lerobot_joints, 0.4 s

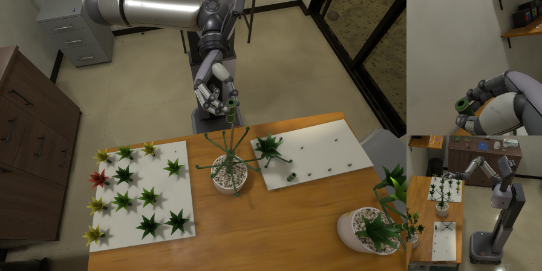R joints 127 38 75 109 48 78 -14, 595 -54 484, 82 45 -36, 47 -88 -4, 12, tips 13 25 104, 21 49 106, 5 51 105, -8 37 47. Torso joints 842. Base. Camera 826 -106 807, -48 -1 -88, 13 99 -9
{"j1.pos": 126.7, "j2.pos": 37.5, "j3.pos": 75.1, "j4.pos": 109.0, "j5.pos": 48.0, "j6.pos": 78.3, "j7.pos": -14.4, "grip.pos": 15, "thumb_x.pos": 12.7, "thumb_y.pos": 25.1, "thumb_z.pos": 104.1, "index_x.pos": 20.5, "index_y.pos": 49.2, "index_z.pos": 105.7, "middle_x.pos": 4.6, "middle_y.pos": 50.6, "middle_z.pos": 105.2, "ring_x.pos": -8.4, "ring_y.pos": 36.6, "ring_z.pos": 46.5, "t1.pos": 842.4, "forward.pos": 0.0, "left.pos": 0.0, "turn_left.pos": 0.0}

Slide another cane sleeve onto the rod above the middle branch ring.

{"j1.pos": 125.5, "j2.pos": 36.3, "j3.pos": 74.3, "j4.pos": 108.3, "j5.pos": 46.1, "j6.pos": 77.8, "j7.pos": -12.7, "grip.pos": 0, "thumb_x.pos": 13.3, "thumb_y.pos": 34.4, "thumb_z.pos": 101.3, "index_x.pos": 19.4, "index_y.pos": 43.9, "index_z.pos": 103.9, "middle_x.pos": 5.2, "middle_y.pos": 47.0, "middle_z.pos": 103.6, "ring_x.pos": -8.4, "ring_y.pos": 36.2, "ring_z.pos": 46.9, "t1.pos": 842.4, "forward.pos": 0.0, "left.pos": 0.0, "turn_left.pos": 0.0}
